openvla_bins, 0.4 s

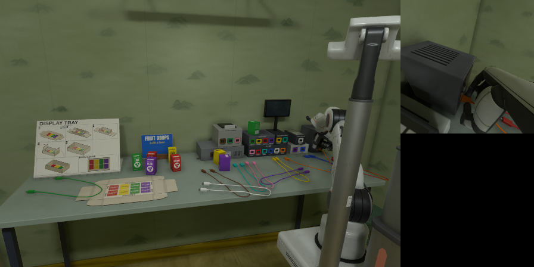R 797 110 1639, -12 78 61, 96 -6 26, 7, tips 21 47 153, 26 85 158, 10 64 89, -15 61 79, -32 60 72. Base. Camera 1391, 1 -96 -27

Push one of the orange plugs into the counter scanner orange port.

131 111 111 130 133 129 22 130 127 129 127 133 127 127 127 136 128 125 135 128 126 134 128 128 128
